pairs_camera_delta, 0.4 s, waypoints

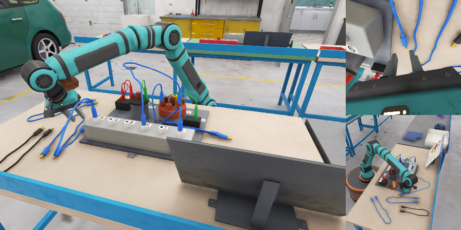R -387 8 837, 19 59 78, -95 31 0, 30. Base. Camera 485, 0 -87 -50

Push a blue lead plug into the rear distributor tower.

position x=+1 y=+12 z=+7 rotation rx=+0.6 ry=-0.1 rz=+0.3 | base forward=+0 left=+0 turn_left=+0.0
